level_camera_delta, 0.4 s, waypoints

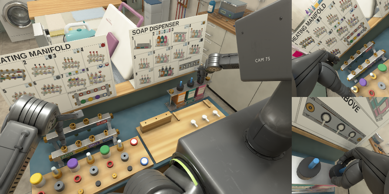R 315 653 832, 0 100 0, 1 0 100, 32, tips 13 17 104, 18 61 105, 4 63 106, -11 54 102, -23 57 92. L -253 462 335, 0 100 0, 46 0 -89, 81, tips 13 10 103, 18 -89 104, 3 -90 105, -11 -90 102, -24 -88 86. Base. Camera 794, 1 69 72, 100 -1 0

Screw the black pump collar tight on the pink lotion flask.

R502500499500501500512t500492500i500508500m500508500r500510500l500510500 L501500499 B500500499
